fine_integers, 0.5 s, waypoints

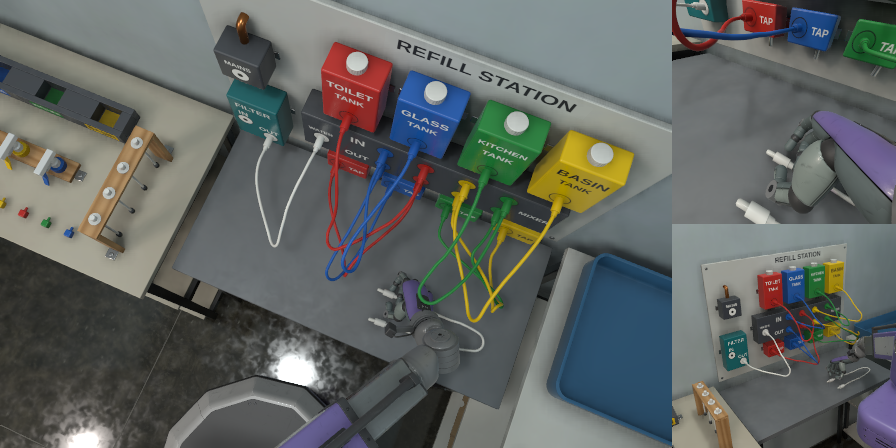R 556 -246 764, -5 47 -88, 100 -2 -7, 8, tips 18 29 104, 18 67 105, 6 36 87, -9 32 78, -18 32 70. Base. Camera 377 -174 2017, 25 6 -97, 23 -97 -1
55603,-24641,76392,-19591,-18902,-4189,782,1770,2880,10422,1780,6689,10520,614,3634,8695,-860,3165,7841,-1841,3218,7045,0,0,0

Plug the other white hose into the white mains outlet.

56346,-24698,73502,-19850,-19252,-3548,800,1772,2874,10424,1777,6659,10507,580,3678,8667,-864,3148,7778,-1798,3197,6978,2,-3,0
